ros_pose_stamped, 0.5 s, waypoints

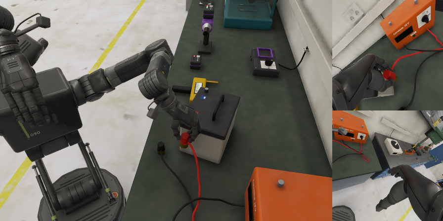R 369 27 1303, 0 0 -100, 100 0 0, 96, tips 15 -12 123, 21 106 124, 4 106 125, -13 107 122, -28 104 102. L 498 400 1076, 2 -2 -100, -67 -74 0, 23, tips 16 -28 124, 21 -67 126, 3 -66 126, -12 -58 122, -27 -60 109. Camera 960 50 1731, -63 38 -68, 53 85 -1
right_pose: {position: {x: 0.3692, y: 0.0265, z: 1.3029}, orientation: {x: -0.707, y: -0.707, z: 0.001, w: 0.001}}
right_gripper: {position: 0.0960}
right_thumb: {thumb_x: 0.0149, thumb_y: -0.0120, thumb_z: 0.1231}
right_index: {index_x: 0.0211, index_y: 0.1056, index_z: 0.1242}
right_middle: {middle_x: 0.0039, middle_y: 0.1063, middle_z: 0.1253}
right_ring: {ring_x: -0.0126, ring_y: 0.1067, ring_z: 0.1216}
right_little: {little_x: -0.0282, little_y: 0.1044, little_z: 0.1022}
left_pose: {position: {x: 0.4980, y: 0.4001, z: 1.0757}, orientation: {x: 0.934, y: -0.358, z: 0.014, w: 0.008}}
left_gripper: {position: 0.0228}
left_thumb: {thumb_x: 0.0156, thumb_y: -0.0283, thumb_z: 0.1241}
left_index: {index_x: 0.0209, index_y: -0.0667, index_z: 0.1258}
left_middle: {middle_x: 0.0034, middle_y: -0.0655, middle_z: 0.1262}
left_ring: {ring_x: -0.0123, ring_y: -0.0579, ring_z: 0.1216}
left_little: {little_x: -0.0273, little_y: -0.0599, little_z: 0.1092}

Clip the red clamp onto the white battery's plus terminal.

right_pose: {position: {x: 0.3687, y: 0.0268, z: 1.3029}, orientation: {x: -0.707, y: -0.707, z: 0.000, w: 0.000}}
left_pose: {position: {x: 0.4408, y: 0.4615, z: 1.1499}, orientation: {x: 0.890, y: -0.455, z: 0.022, w: 0.013}}
left_gripper: {position: 0.0080}
left_thumb: {thumb_x: 0.0175, thumb_y: -0.0518, thumb_z: 0.1161}
left_index: {index_x: 0.0202, index_y: -0.0526, index_z: 0.1216}
left_middle: {middle_x: 0.0041, middle_y: -0.0547, middle_z: 0.1222}
left_ring: {ring_x: -0.0124, ring_y: -0.0578, ring_z: 0.1217}
left_little: {little_x: -0.0273, little_y: -0.0598, little_z: 0.1093}
